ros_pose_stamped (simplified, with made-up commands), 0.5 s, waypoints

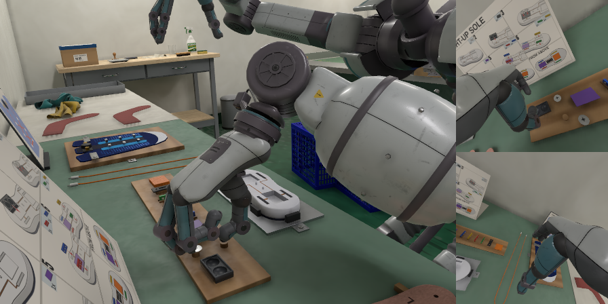R 654 -172 339, 0 0 -100, 100 0 0, 119, tips 21 -14 152, 30 130 154, 6 130 155. L 726 319 56, 2 1 -100, -96 -29 -2, 19, tips 24 -31 133, 25 -86 135, 8 -55 93. Camera 795 776 351, -21 -92 -32, -97 24 -7
right_pose: {position: {x: 0.6540, y: -0.1715, z: 0.3389}, orientation: {x: 0.707, y: 0.707, z: 0.000, w: 0.000}}
right_gripper: {position: 0.1190}
right_thumb: {thumb_x: 0.0213, thumb_y: -0.0135, thumb_z: 0.1519}
right_index: {index_x: 0.0300, index_y: 0.1295, index_z: 0.1536}
right_middle: {middle_x: 0.0057, middle_y: 0.1302, middle_z: 0.1545}
left_pose: {position: {x: 0.7262, y: 0.3188, z: 0.0564}, orientation: {x: -0.804, y: 0.594, z: -0.004, w: 0.009}}
left_gripper: {position: 0.0193}
left_thumb: {thumb_x: 0.0243, thumb_y: -0.0306, thumb_z: 0.1335}
left_index: {index_x: 0.0253, index_y: -0.0860, index_z: 0.1349}
left_middle: {middle_x: 0.0084, middle_y: -0.0545, middle_z: 0.0930}

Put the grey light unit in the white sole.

right_pose: {position: {x: 0.6540, y: -0.1714, z: 0.3391}, orientation: {x: 0.707, y: 0.707, z: 0.000, w: 0.000}}
left_pose: {position: {x: 0.7163, y: 0.3153, z: 0.0289}, orientation: {x: -0.804, y: 0.594, z: -0.001, w: 0.006}}
left_gripper: {position: 0.0195}
left_thumb: {thumb_x: 0.0243, thumb_y: -0.0307, thumb_z: 0.1336}
left_index: {index_x: 0.0253, index_y: -0.0865, index_z: 0.1350}
left_middle: {middle_x: 0.0082, middle_y: -0.0546, middle_z: 0.0934}
